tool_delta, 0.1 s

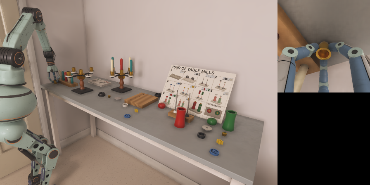R -777 443 1529, 6 100 4, -99 6 12, 24, tips 0 -20 146, 17 10 147, -17 10 147. Base. Camera 475, 1 33 94, 100 -3 0

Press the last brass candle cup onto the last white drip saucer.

R500500498500500500503t500536476i460477462m541477462 B500500500
